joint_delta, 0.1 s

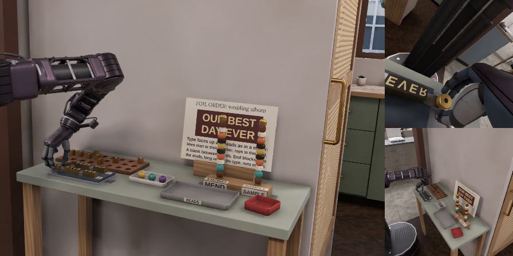R joints 95 14 -123 85 -42 71 61, 393 -6 33, 0 1 -100, -98 20 0, 26, tips 12 19 104, 20 57 106, 5 58 105, -9 36 47, -18 35 43. Torso joints 641. Base. Camera -551 -1042 462, 84 49 -21, 51 -86 5

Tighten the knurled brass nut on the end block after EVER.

R523392455462453605270501t500500500i500502500m500501500r500499501l501499501 B500500500
